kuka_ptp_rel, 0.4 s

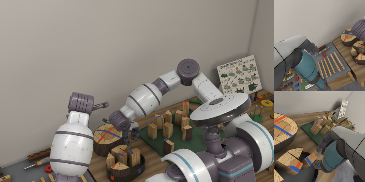R joints 142 -1 -113 100 100 -100 158, 596 136 205, 0 -2 -100, 41 -91 2, 30, tips 21 33 153, 30 84 155, 6 83 155. L joints 107 94 -31 122 100 -101 31, 433 477 515, 0 0 -100, -100 0 0, 119, tips 21 14 152, 30 -130 154, 6 -130 154. Torso joints 459. Base. Camera -606 812 1368, 73 -44 -52, -52 -85 -1

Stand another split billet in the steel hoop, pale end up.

R: PTP_REL {A1 -2.20, A2 0.30, A3 -1.63, A4 -1.42, A5 2.12, A6 -0.44, A7 6.38}
R: GRIP(63.8)
R: SET_thumb({thumb_x 0.0, thumb_y -14.2, thumb_z 0.0})
R: SET_index({index_x 0.0, index_y 13.6, index_z 0.1})
R: SET_middle({middle_x 0.0, middle_y 14.7, middle_z 0.0})
